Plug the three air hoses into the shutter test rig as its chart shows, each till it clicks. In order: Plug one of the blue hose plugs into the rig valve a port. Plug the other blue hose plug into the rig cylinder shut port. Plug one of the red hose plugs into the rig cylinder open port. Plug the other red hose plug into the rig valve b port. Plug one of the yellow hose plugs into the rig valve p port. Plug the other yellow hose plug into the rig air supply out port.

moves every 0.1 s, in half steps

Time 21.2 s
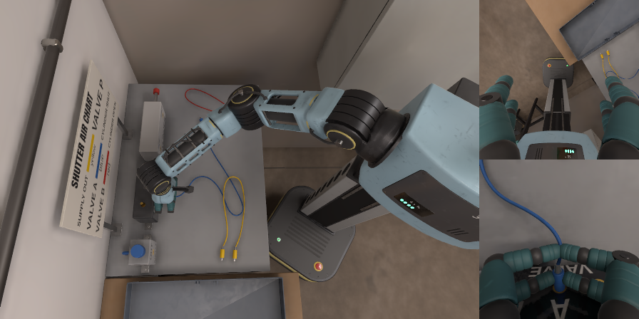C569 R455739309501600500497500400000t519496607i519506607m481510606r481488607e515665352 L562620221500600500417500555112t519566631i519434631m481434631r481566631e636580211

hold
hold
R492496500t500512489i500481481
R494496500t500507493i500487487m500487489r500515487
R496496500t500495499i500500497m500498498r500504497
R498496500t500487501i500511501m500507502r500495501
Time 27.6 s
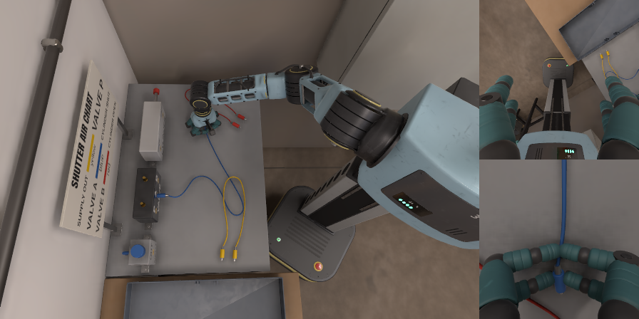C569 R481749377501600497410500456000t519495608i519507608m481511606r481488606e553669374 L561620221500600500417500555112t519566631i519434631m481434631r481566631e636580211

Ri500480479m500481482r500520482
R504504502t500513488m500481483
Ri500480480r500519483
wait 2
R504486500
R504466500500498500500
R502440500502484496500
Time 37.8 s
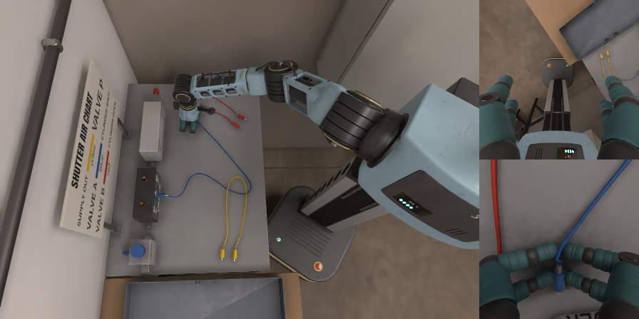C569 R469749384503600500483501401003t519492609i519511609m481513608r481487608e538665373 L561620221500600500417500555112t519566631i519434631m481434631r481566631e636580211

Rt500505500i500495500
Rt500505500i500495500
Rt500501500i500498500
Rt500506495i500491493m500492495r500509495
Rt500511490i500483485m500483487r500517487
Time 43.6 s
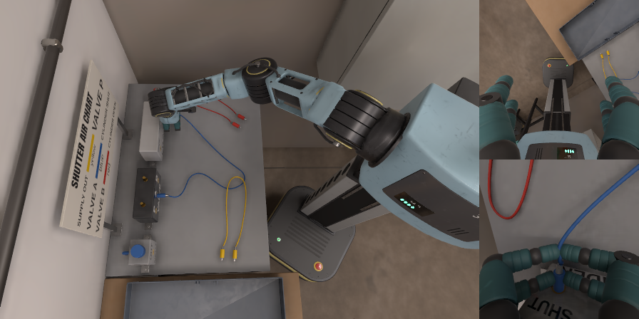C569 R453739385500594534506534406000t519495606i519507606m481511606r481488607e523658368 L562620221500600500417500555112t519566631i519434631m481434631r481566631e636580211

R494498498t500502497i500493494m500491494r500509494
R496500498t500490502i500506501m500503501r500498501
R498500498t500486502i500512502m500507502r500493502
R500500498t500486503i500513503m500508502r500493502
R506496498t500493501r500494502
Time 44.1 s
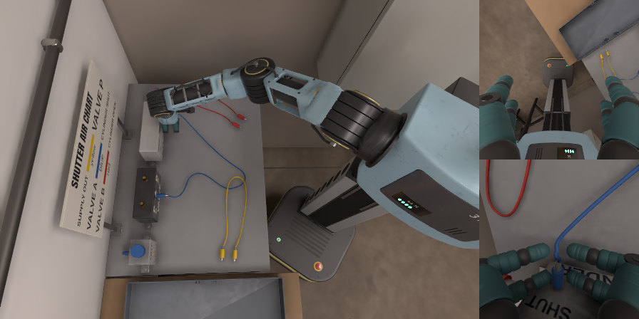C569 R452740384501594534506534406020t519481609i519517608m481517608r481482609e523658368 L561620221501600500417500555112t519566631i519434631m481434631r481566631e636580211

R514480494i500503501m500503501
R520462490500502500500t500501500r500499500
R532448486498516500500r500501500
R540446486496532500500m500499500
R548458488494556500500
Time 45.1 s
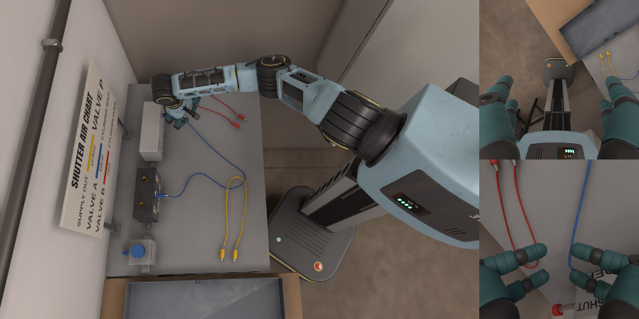C569 R467728381519596519439527425024t519480609i519520609m481520609r481480609e532660373 L561620221500600500417500555112t519566631i519434631m481434631r481566631e636580211

R544500504494590506500e526520500
R544500506494590506500
R542502506496590506500
R542500506496590506500
R542502504498588506500
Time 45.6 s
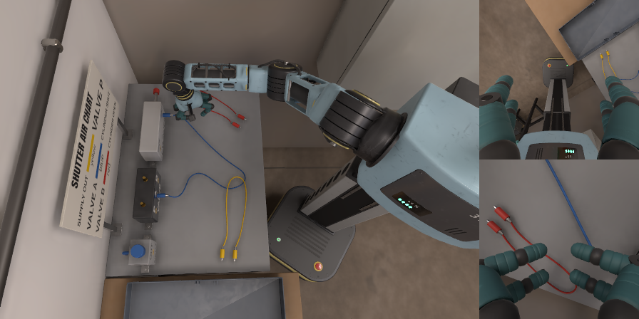C569 R476729382521598501404521480024t519480609i519520609m481520609r481480609e539665373 L561620221500600500417500555112t519566631i519434631m481434631r481566631e636580211

R542500504500588508500
R542502504502588508500
R542500506502590508500
R542502504502590506500
R540502504502590506500
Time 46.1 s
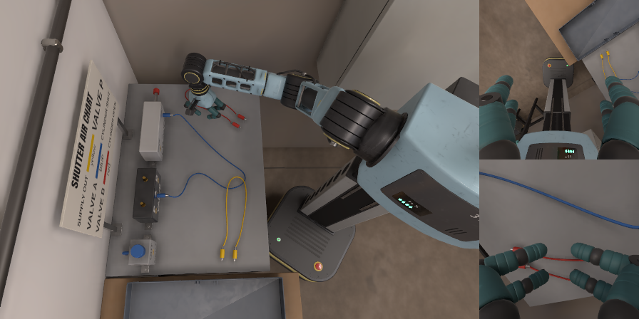C569 R485729382512599490412515545024t519480609i519520609m481520609r481480609e551673371 L561620221500600500417500555112t519566631i519434631m481434631r481566631e636580211

R540502504504590506500
R542502504506588506500
R544500504508588506500
R544502502508588504500
R544504502508590502500
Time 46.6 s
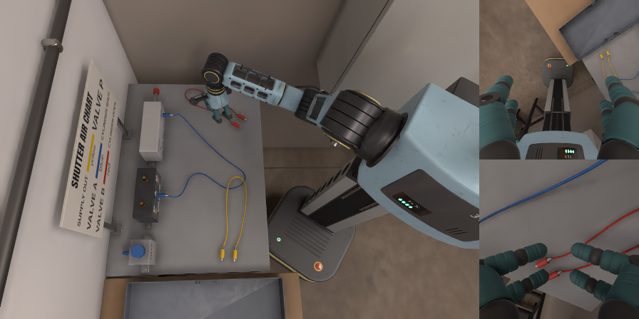C569 R493729383500600491459509591024t519480609i519520609m481520609r481480609e564680363 L561620221500600500417500555112t519566631i519434631m481434631r481566631e636580211

R544506502506590502500
R544508502508590500500
R546514502508588500500
R544524502508588498500
R540534502508586498500
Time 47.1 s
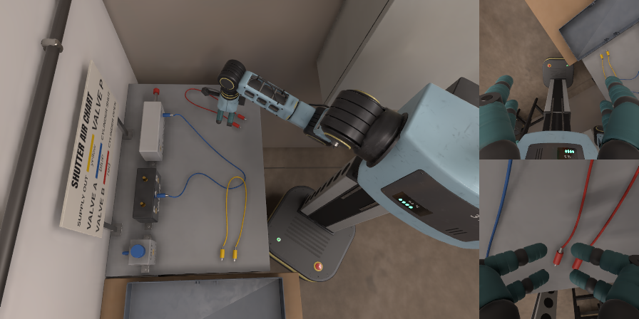C569 R502733384496600498526503597024t519480609i519520609m481520609r481480609e571686351 L561620221500600500417500555112t519566631i519434631m481434631r481566631e636580211

R526544502506568496500
R514546500506546498500
R506534500504522498500
hold
hold
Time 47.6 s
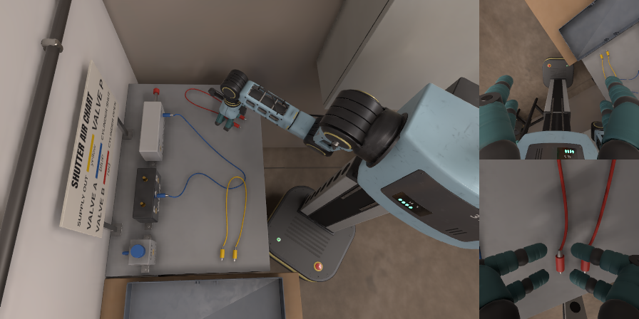C569 R504740384498600501551500586024t519480609i519520609m481520609r481480609e572689344 L561620221500600500417500555112t519566631i519434631m481434631r481566631e636580211

hold
hold
R504510500500502500500
R504520502500504500500
R504528502
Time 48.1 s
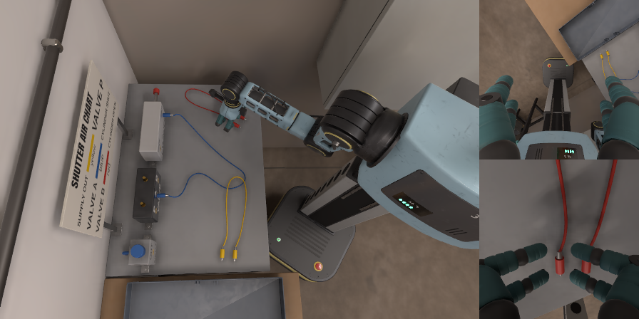C569 R505742384498600502552500585024t519480609i519520609m481520609r481480609e572689344 L561620221500600500417500555112t519566631i519434631m481434631r481566631e636580211

R504528502500504502500
R504526500
R504522500
R504522500
R502522500
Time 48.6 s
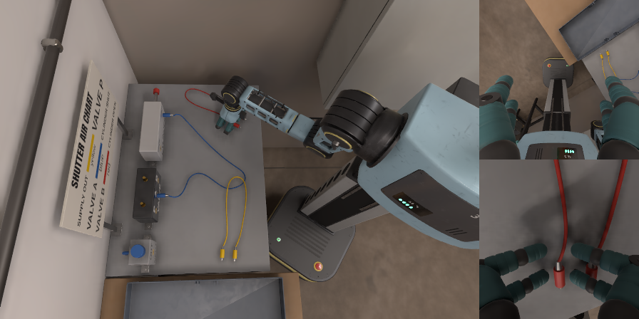C569 R505748384497600501553500585024t519480609i519520609m481520609r481480609e571689343 L561620221500600500417500555112t519566631i519434631m481434631r481566631e636580211

R502516500
hold
Rt500505500i500495500m500496501r500504500
R502508502r500504501
Rt500505500i500495500r500504501
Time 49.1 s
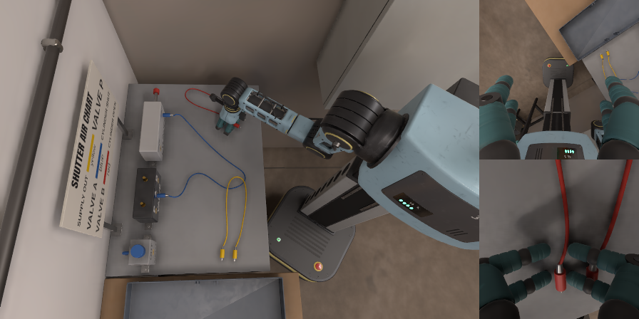C569 R505749384498600502553500585016t519484609i519516609m481516607r481484608e571689343 L561620220500600500417500555112t519566631i519434631m481434631r481566631e636580211

Rt500505500i500495500m500497502r500504501
Rt500505500i500495500m500497501r500504501
Rt500505500i500495500m500497501
Rt500505500i500495500m500502501r500498501
Rt500505500i500495500
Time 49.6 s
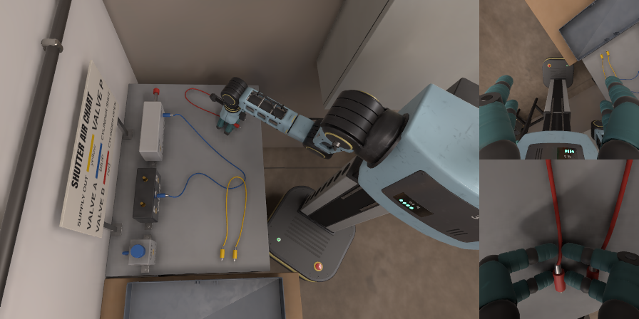C569 R505749384498600502553500585002t519492609i519510609m481513608r481486608e571689343 L561620221500600500417500555112t519566631i519434631m481434631r481566631e636580211

Rt500505500i500495500
Rt500505501i500496501
Rt500503500i500500501
Rt500505496i500491494m500492496r500509496
Rt500511489i500483484m500483487r500517487
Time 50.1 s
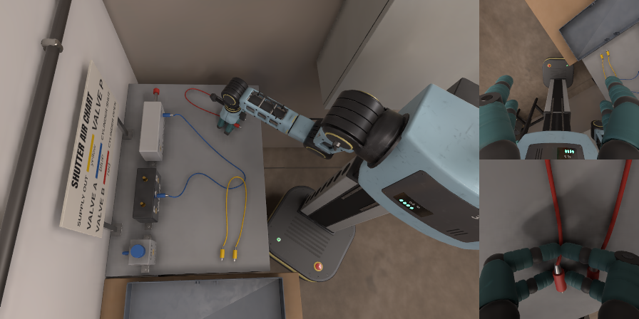C569 R505749384497600502553500585000t519495609i519508609m481513607r481487607e571689343 L561620220500600500417500555112t519566631i519434631m481434631r481566631e636580211

Rt500514485i500478476m500478480r500522480
Ri500479478m500480482r500520482
Rt500513487i500479479m500481483
Rt500513488
hold
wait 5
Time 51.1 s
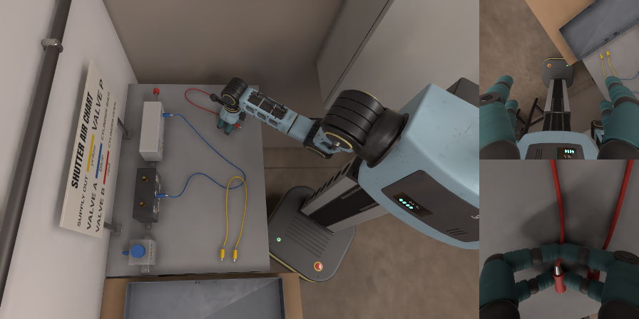C569 R505749384497600502553500585000t519496607i519507607m481511606r481488606e571689343 L561620221500600500417500555112t519566631i519434631m481434631r481566631e636580211

R502486502e506498508
R502466502500496500500
R502442500500480500500
R502430498500460500500
R496430492500436500500
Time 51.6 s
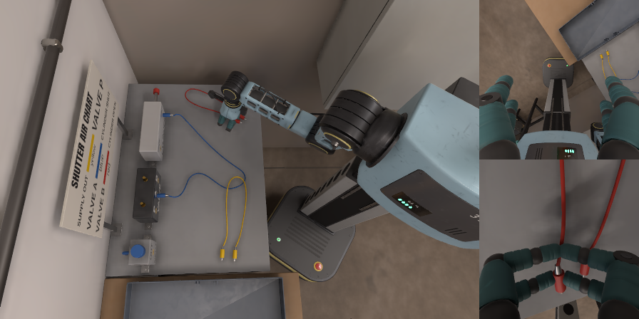C569 R505740384497600502540500591000t519496607i519507608m481511606r481489607e573688345 L561620221500600500417500555112t519566631i519434631m481434631r481566631e636580211

R490438488498422500500
R482452480498412500500
R476464476498410500500
R472476470500410500500i500480480
R470484470500410500500
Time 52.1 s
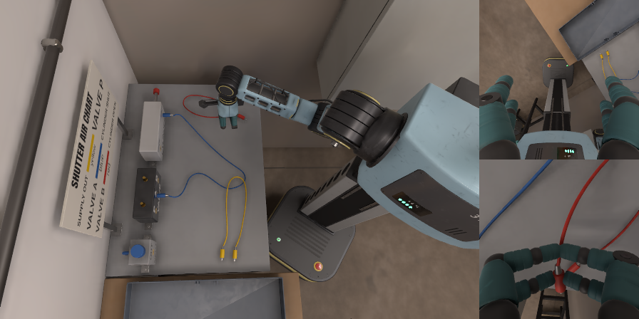C569 R499731379497600500476499597000t519496607i519506608m481511606r481489607e574684355 L561620221500600500417500555112t519566631i519434631m481434631r481566631e636580211

R472492468498410500500
R472496470498410500500
R472500470498410500500
R472500472500410500500
R472500470500410500500
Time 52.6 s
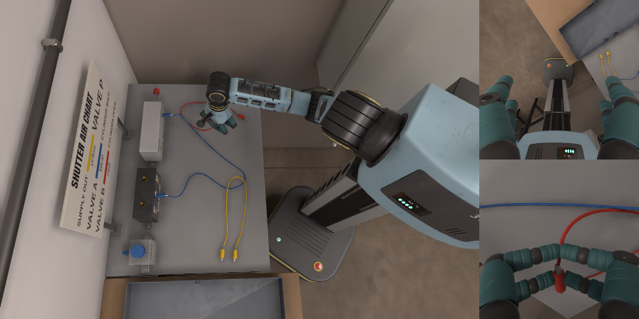C569 R493731372498600499420500560000t519496607i519506607m481511606r481489607e570680363 L561620221500600500417500555112t519566631i519434631m481434631r481566631e636580211

R474500470500410500500
R474500472498410500500
R474500472498410500500
R474500472498410500500
R472500470500410502500
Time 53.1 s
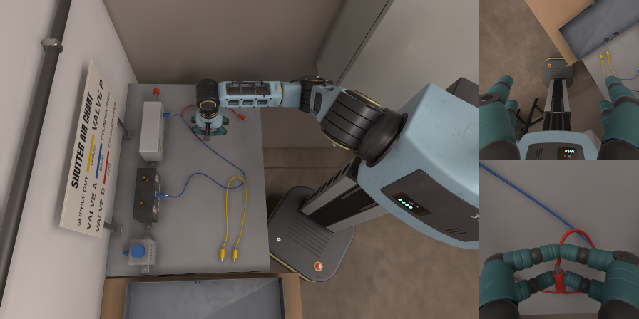C569 R486731366500600498400500495000t519496607i519506607m481511606r481489607e563675370 L561620221500600500417500555112t519566631i519434631m481434631r481566631e636580211

R472500470500410502500
R472500470498410502500
R472502470498410500500
R470502470500410500500
R468502468500410500500
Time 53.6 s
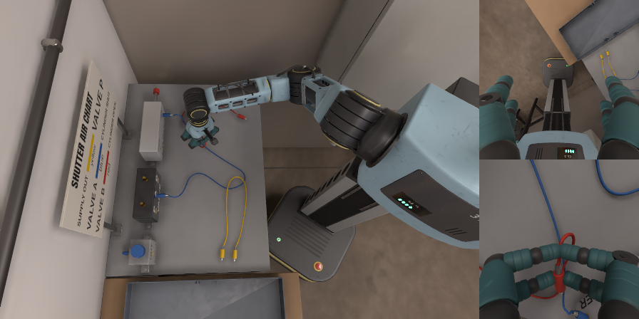C569 R479732359501600499426500433000t519496608i519506607m481511606r481489607e554669374 L561620221500600500417500555112t519566631i519434631m481434631r481566631e636580211

R464504470500410502500
R462506470500410502500
R458510470500412502500
R452518474500418500500
R446524478498430500500
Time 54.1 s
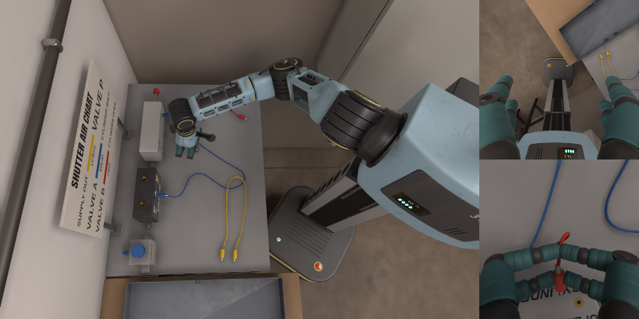C569 R470735353502600500482500402000t519496608i519506607m481511606r481489607e542664375 L561620221500600500417500555112t519566631i519434631m481434631r481566631e636580211

R448528488500454500500
R456524494500478502500
R474516498
hold
R500500500
